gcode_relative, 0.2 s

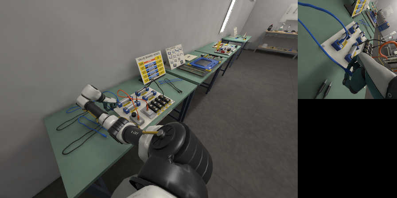R 505 -436 91, -15 17 -97, -26 -96 -13, 1, tips 17 35 106, 18 57 108, 7 44 63, -10 41 57, -21 41 51. Base. Head -64 40. Camera 33 -81 660, 32 -68 -65, -90 -43 1

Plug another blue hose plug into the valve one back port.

G91 G1 X10.5 Y-2.8 Z29.6 A3.2 B-2.7 C12.9 S0.0
M100 (ring) -0.9 0.7 -0.4
